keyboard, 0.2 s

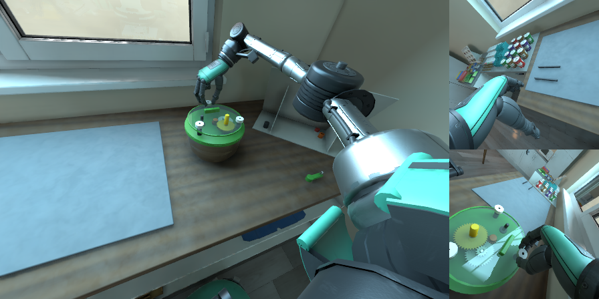R -24 291 537, -2 100 -3, -89 -4 -46, 17, tips 16 31 124, 23 62 125, 6 63 125, -10 40 59, -21 40 53. L -524 237 -79, 0 100 0, 90 0 -43, 96, tips 15 12 123, 21 -106 124, 4 -106 125, -13 -107 122, -28 -104 102. Base. Head -35 35. Camera 449, 8 70 71, 99 -12 0

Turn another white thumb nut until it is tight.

R> x15 thumb 0 5 -2 index 0 -2 -1 middle 0 -2 -1 ring 0 1 -1
